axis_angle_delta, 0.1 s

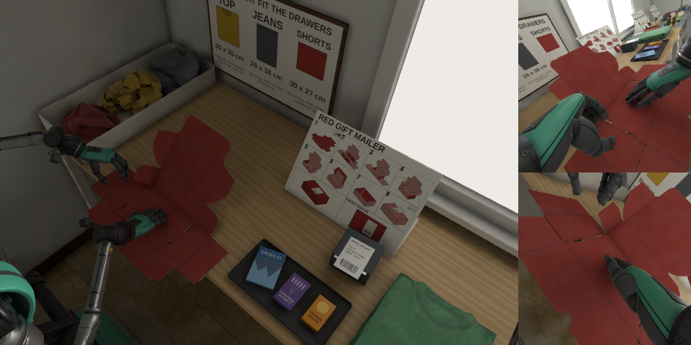R 424 -19 770, 0 1 -100, 94 35 1, 30, tips 55 104 74, 27 144 96, 4 153 102, -17 145 97, -40 123 85. L 480 156 872, -3 -35 -94, -79 58 -20, 36, tips 15 -21 124, 21 -72 126, 4 -72 126, -12 -73 122, -28 -75 110. Base. Camera 171 -729 1854, 50 43 -76, 66 -75 1

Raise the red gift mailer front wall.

right position: -0.3 -0.2 -0.8; rotation: -0.29 0.96 0.03 2.6; gripper: 1.5; thumb: 0.0 0.0 0.0; index: 0.0 0.1 -0.1; middle: 0.0 -1.4 1.3; ring: 0.0 0.0 0.0; little: 0.0 0.0 0.0
left position: 0.7 -0.1 0.9; rotation: 0.44 -0.34 -0.83 9.1; gripper: 3.6; thumb: 0.0 0.0 0.1; index: 0.0 0.0 0.0; middle: 0.0 0.0 0.0; ring: 0.0 0.0 0.0; little: 0.0 0.0 0.0
base: 0.0 0.0 0.0
